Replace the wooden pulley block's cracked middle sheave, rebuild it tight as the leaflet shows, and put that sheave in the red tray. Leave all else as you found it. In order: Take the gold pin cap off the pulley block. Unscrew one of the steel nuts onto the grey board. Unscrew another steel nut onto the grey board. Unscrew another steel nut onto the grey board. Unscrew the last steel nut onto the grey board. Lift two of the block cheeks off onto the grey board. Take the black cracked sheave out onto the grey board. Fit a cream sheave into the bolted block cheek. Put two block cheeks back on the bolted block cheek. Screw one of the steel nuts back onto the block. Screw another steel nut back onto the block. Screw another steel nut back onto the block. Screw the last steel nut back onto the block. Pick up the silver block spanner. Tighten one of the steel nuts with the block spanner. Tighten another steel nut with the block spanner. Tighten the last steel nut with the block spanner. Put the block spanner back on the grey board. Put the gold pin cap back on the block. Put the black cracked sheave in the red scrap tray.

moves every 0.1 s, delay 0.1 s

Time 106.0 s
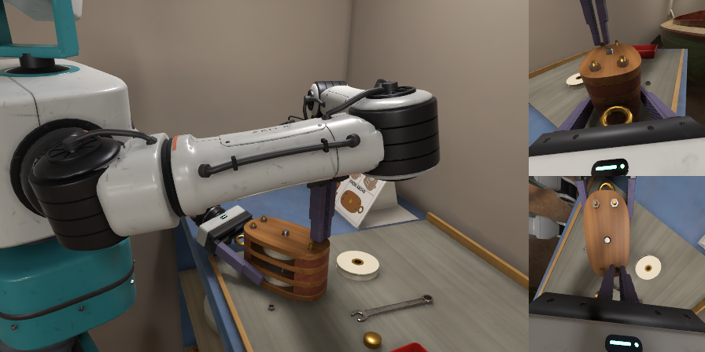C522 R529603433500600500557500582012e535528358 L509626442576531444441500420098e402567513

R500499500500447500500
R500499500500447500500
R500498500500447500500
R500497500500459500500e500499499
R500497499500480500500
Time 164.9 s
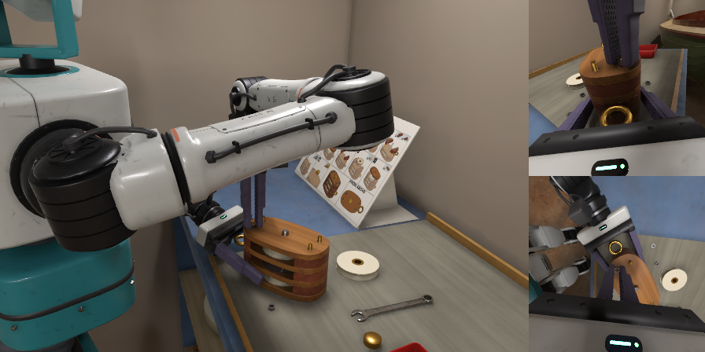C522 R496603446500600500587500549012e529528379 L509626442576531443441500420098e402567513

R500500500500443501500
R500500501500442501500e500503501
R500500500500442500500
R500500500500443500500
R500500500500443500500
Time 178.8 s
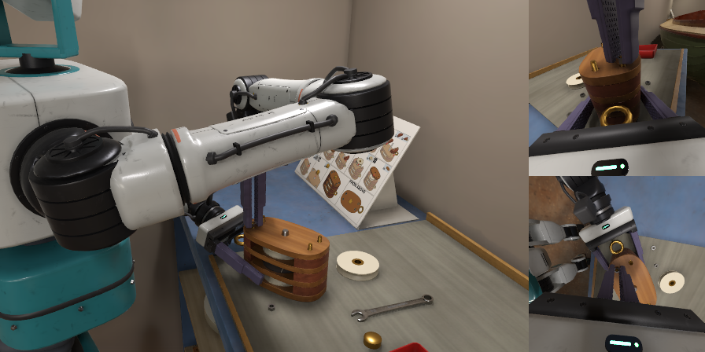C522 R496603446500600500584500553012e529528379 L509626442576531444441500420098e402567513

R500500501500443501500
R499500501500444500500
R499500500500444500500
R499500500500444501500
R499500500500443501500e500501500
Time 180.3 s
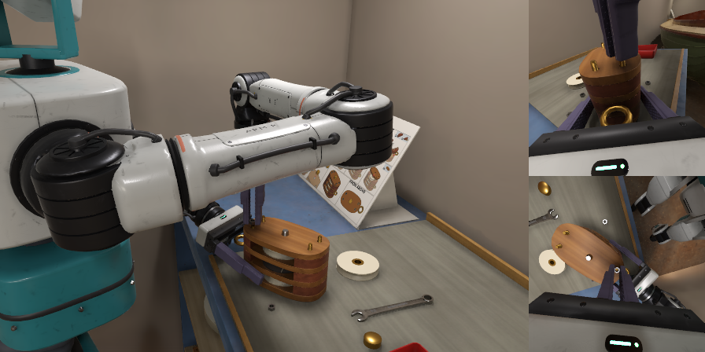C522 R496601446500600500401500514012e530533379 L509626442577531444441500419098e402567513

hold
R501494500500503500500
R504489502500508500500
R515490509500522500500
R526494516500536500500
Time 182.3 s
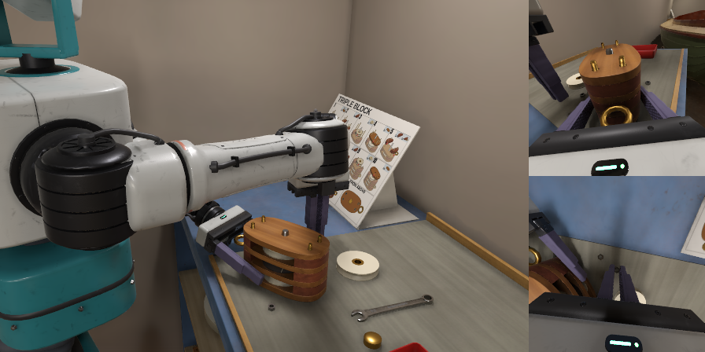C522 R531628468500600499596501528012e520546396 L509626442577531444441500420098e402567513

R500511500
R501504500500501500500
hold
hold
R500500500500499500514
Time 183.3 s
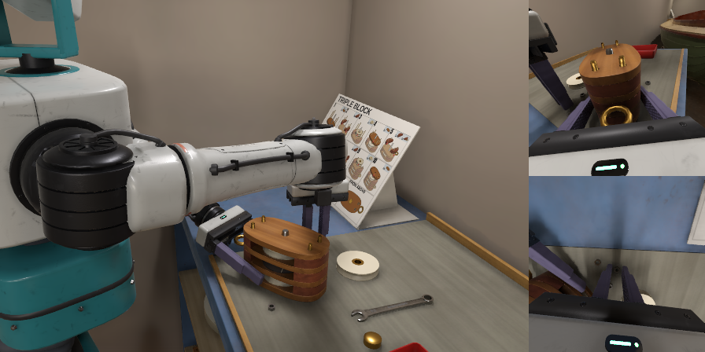C522 R531631468500600500597500523023e520548396 L509626442577531444441500420098e402567513

R500473500500499500500
R500457500500494500500
R500446499500488500500
R498441496500482500500
R493445490499478501500
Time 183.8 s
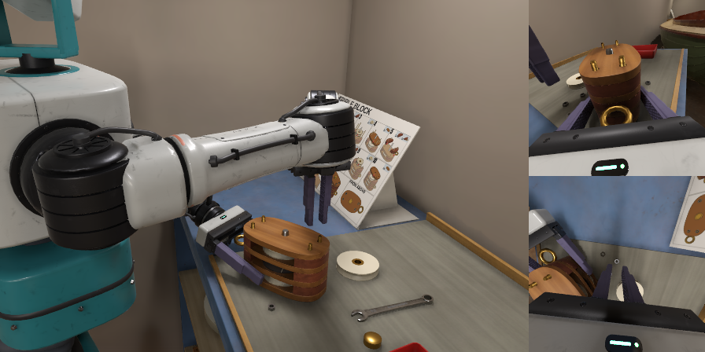C522 R531607467501600501592499539023e522535392 L509626442577531444441500420098e402567513

R484466476499478501500
R475487462500479500500e520486462
R471498454500480500500e520490457
R468500452499479501500
R473503459499482501500
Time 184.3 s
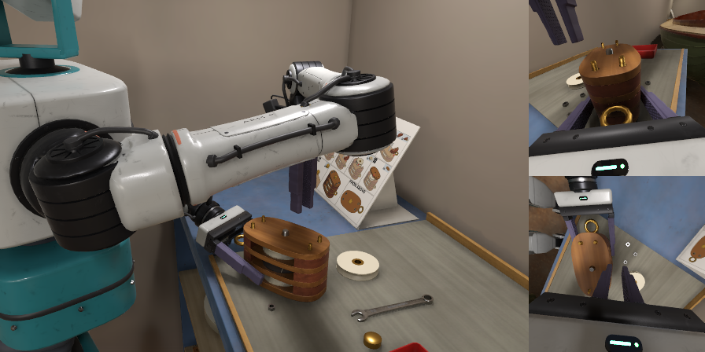C522 R518597448501600501569498573023e531527373 L509626442577531444441500420098e402567513

R480506471499487501500
R489505484499493501500
R495503494
hold
R500501500499500501500
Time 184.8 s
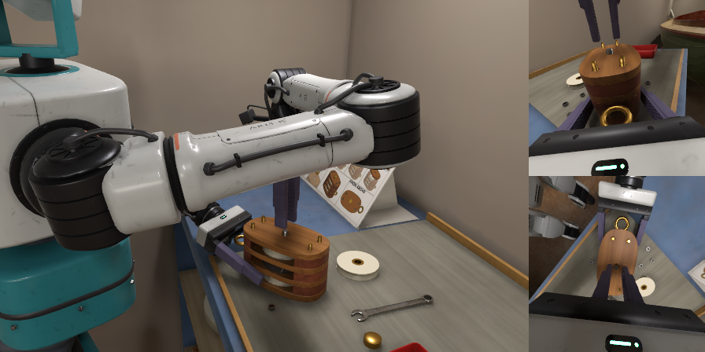C522 R512599439501600501559499581023e533528367 L509626442577531444441500420098e402567513

hold
R500501500500500500540
R500500500500500500540
R500500500500500500540
R500500500500500500540
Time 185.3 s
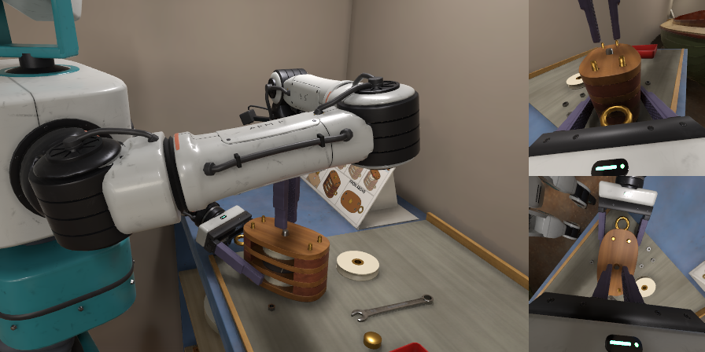C522 R513599439500600500559500581027e533528367 L509626442577531444441500419098e402567513

R500500500500500500540
R500500500500500500540
R500500500500500500540
R500500500500500500540
R500500500500500500540
R500500500500500500540
R500500500500500500540
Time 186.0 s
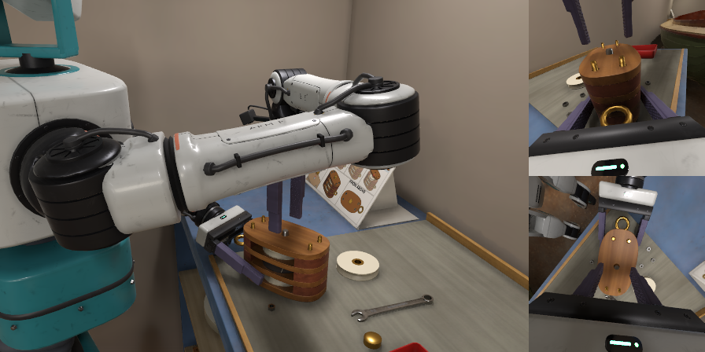C522 R512599439500600500559500581084e533528367 L509626442577531444441500420098e402567513

R500500500500500500540
hold
hold
hold
R500509501
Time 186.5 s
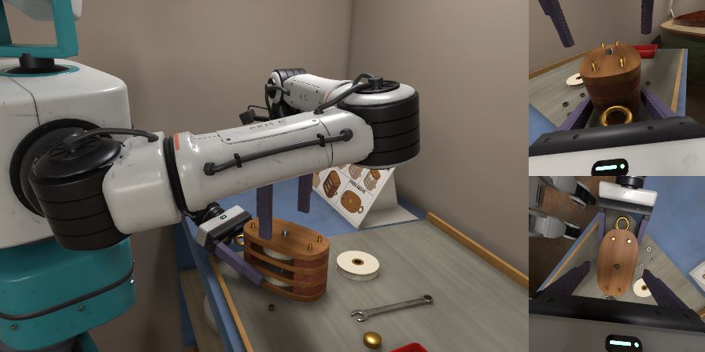C522 R512599439500600500559500581124e533528367 L509626442577531444441500420098e402567513

R500521501
R501529500500501500500
R500532500
R500526500
R500517500500500500500
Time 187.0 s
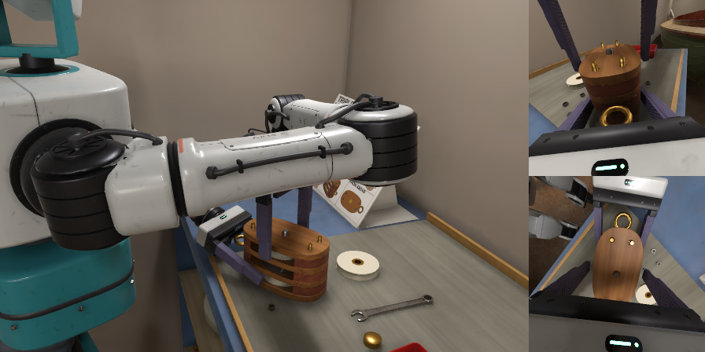C522 R512612440500600500559500580124e534535368 L509626442577531444441500420098e402567513

R500509500
R501503500
hold
R500500500
R500500500500500500460
R500500500500500500460
R500500500500500500460
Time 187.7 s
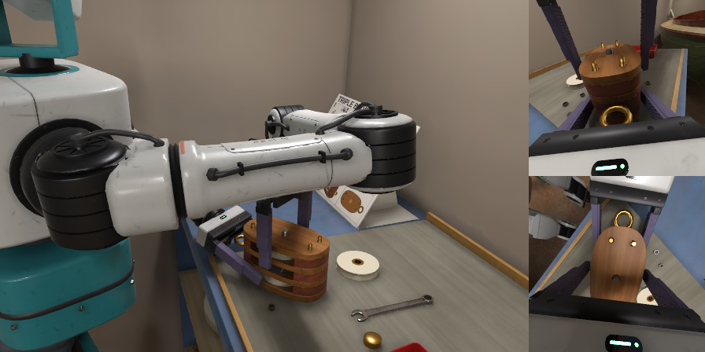C522 R513615439500600500559500580124e534536368 L509626442577531444441500420098e402567513

hold
hold
R500500500500500500460
R500500500500500500490
R500497500500500500490
R500494500500500500490
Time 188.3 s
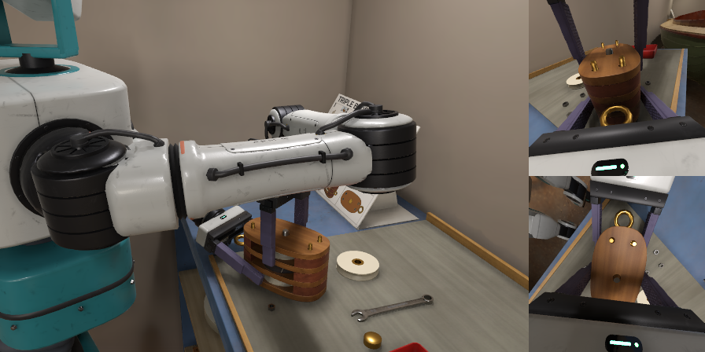C522 R512615439500600500559500580099e534536368 L509626442577531444441500419098e402567513

R500488501
R500484501
R500479500
R500478500
R501478501
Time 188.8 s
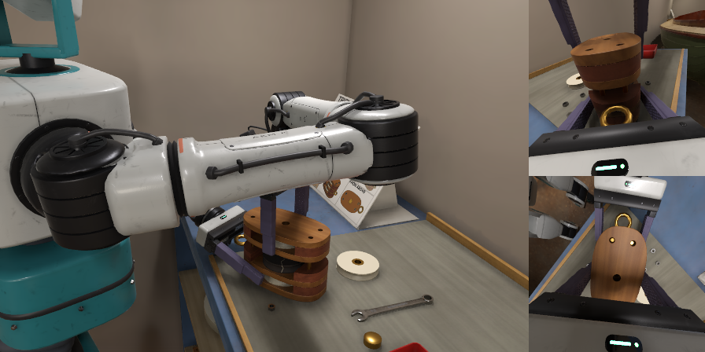C522 R512606439500600500559499580099e534532368 L509626442577531444441500419098e402567513

R500479500e498487500
R500480500
R500482500
R500487500
hold
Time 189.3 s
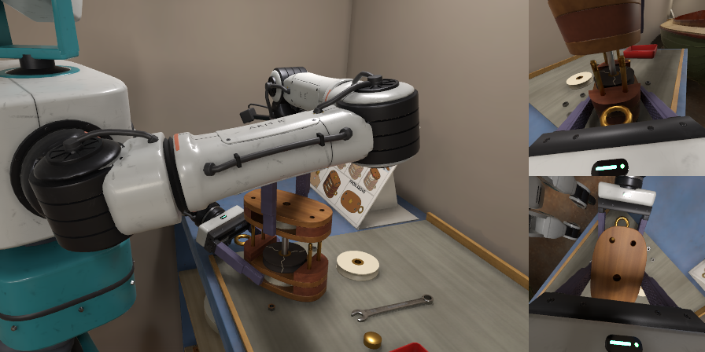C522 R512597439500600500559500580099e533527367 L509626442577531444441500419098e402567513

hold
R509499494
R520499488
R530499481
R536499477
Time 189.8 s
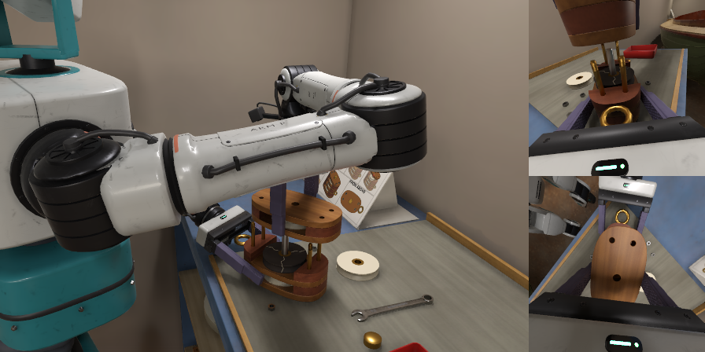C522 R520597435500600500559500581099e534528361 L509626442577531444441500419098e402567513

R540499475
R542499474
R542499474
R542498474e500499477
R542498474
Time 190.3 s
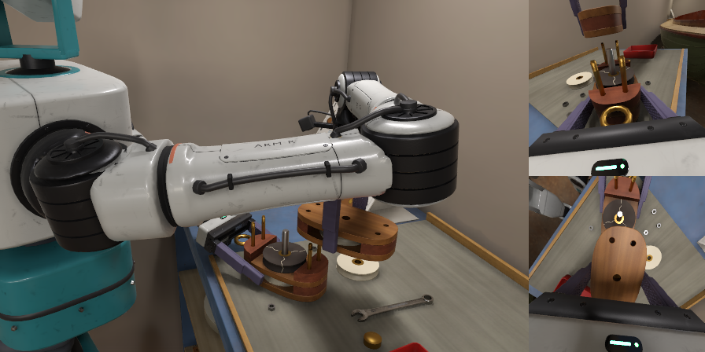C522 R543597421500600500559500581099e536530346 L509626442577531444441500419098e402567513

R542498474
R541499474
R541499475
R542499475
R542499474
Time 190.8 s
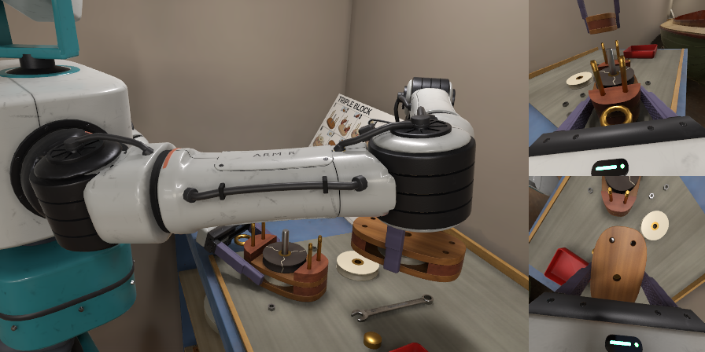C522 R566597407500600500559500581099e536532338 L509626442577531444441500419098e402567513

R541500474
R540504475
R536516478
R529529482
R518539490
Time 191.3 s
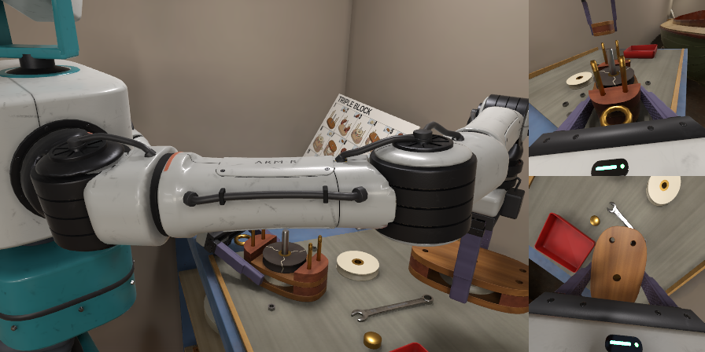C522 R587605394500600500559500580099e536536338 L509626442577531444441500419098e402567513

R508544496e501515504
R502544500e501515505
R499539501500499500500e501515506
R499529500
R500519501
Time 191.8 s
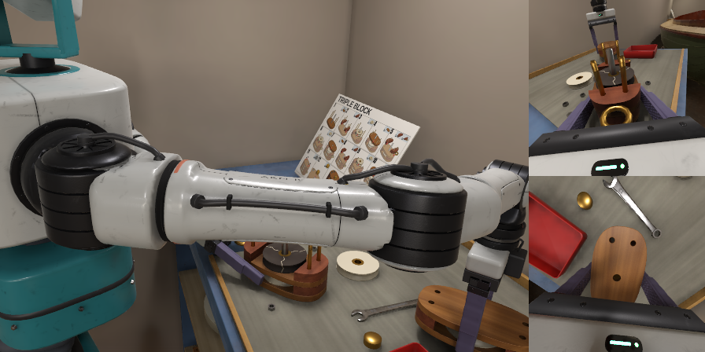C522 R589628393500600500559500581099e536544341 L509626442577531444441500419098e402567513

R500512501
R499508501
R499503500
hold
hold
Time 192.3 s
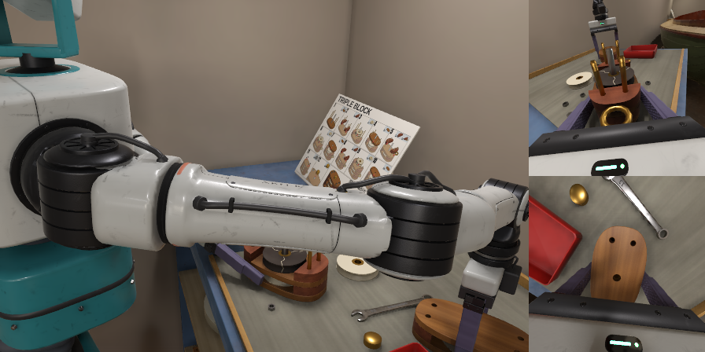C522 R589631393500600500559500581099e536546342 L509626442577531444441500419098e402567513

hold
R500500500500500500514
R500500500500500500511
hold
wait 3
R500494500
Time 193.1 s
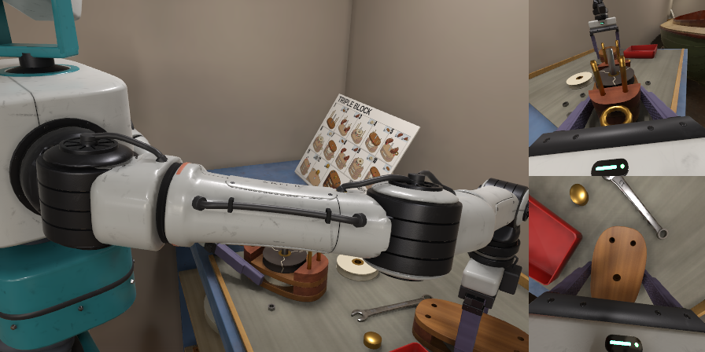C522 R589631393500600500559500581110e536546342 L509626442577531444441500419098e402567513

R500481500
R500464500
R500450500
R498443501
R494441503
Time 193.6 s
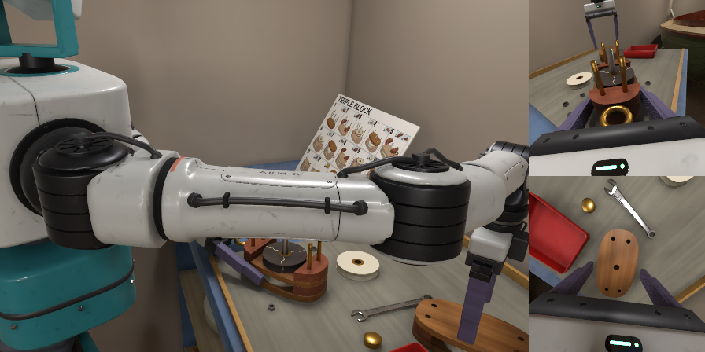C522 R588610393500600500559500581110e536538339 L509626442577531444441500419098e402567513

R481454512
R463477523
R451494530e499493498
R447499533e500494504
R446501533500501501500e500495507
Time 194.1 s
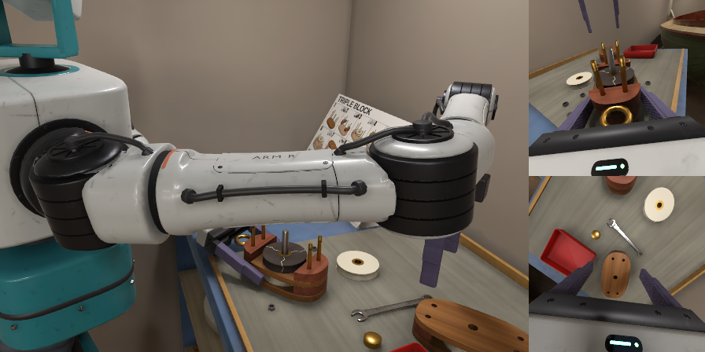C522 R568597405501600500559500581110e536531338 L509626442577531444441500419098e402567513

R447501534
R447501534
R447501533
R447501533
R447501533
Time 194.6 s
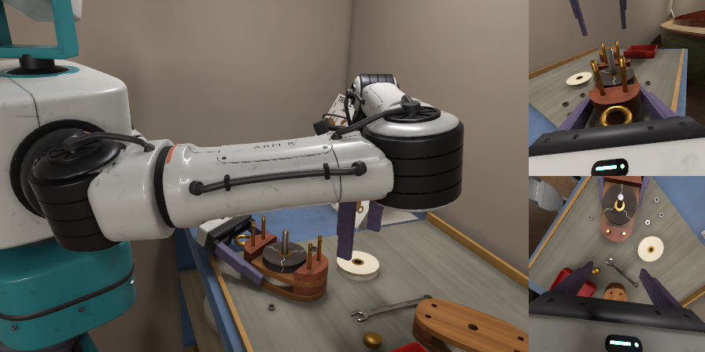C522 R536598425501600500559500580110e536530348 L509626442577531444441500419098e402567513

R447501532
R449500532e495494536
R457501527e494495533
R469504520e495498524
R482504511
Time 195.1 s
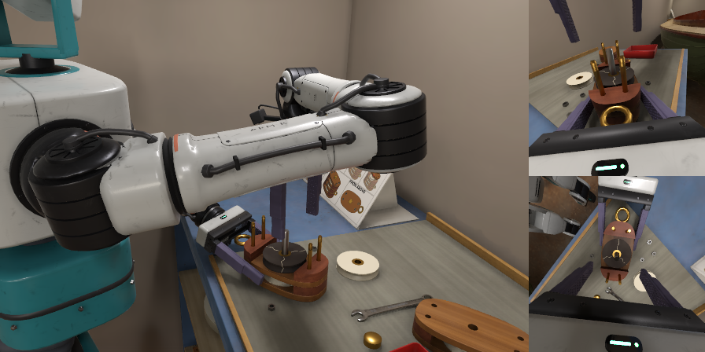C522 R514598438501600499559500580110e533528366 L509626442577531444441500419098e402567513

R493502504
R498501501
hold
hold
R500510500
R500521500
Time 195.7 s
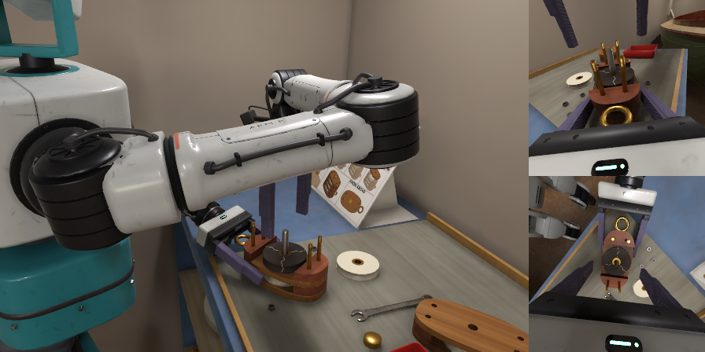C522 R512599440500600500559500580110e533529367 L509626442577531444441500419098e402567513

R501527500
R500530500
R500529500
R500527500
R500520500
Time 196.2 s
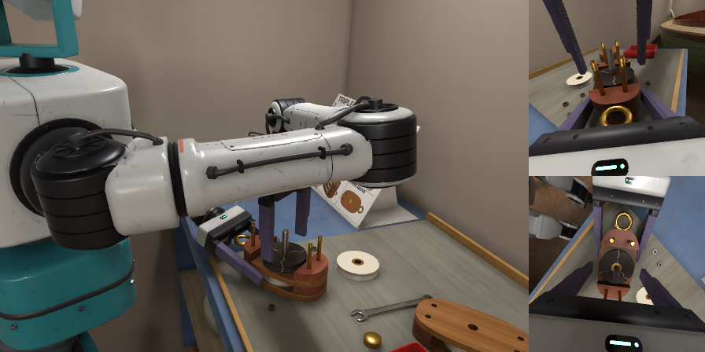C522 R512615439500600500559500581110e534536369 L509626442577531444441500419098e402567513

R501512500
R501505500
R500501500
R500500500
hold
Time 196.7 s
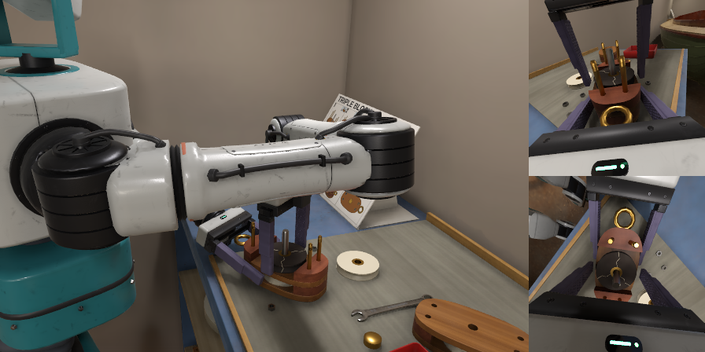C522 R512619440500600500559500581110e534538369 L509626442577531444441500419098e402567513

R500500500500500500460
R500500500500500500460
R500500500500500500460
hold
R500500500500500500460
R500500500500500500490
R500498500500500500490
R500489500500500500490
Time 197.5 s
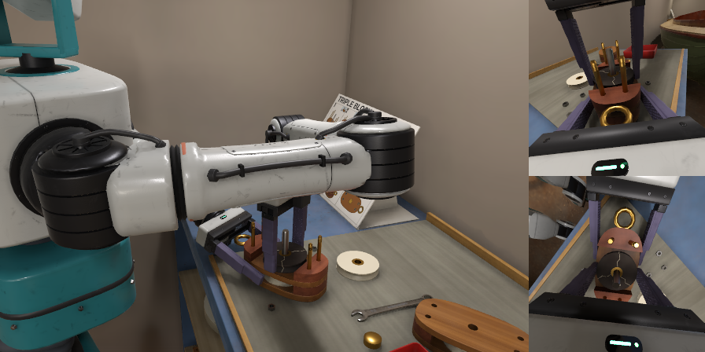C522 R512619439500600500559500581089e534538369 L509626442577531444441500419098e402567513

R500478500
R500471500
R500469500
R500467500
R501468497
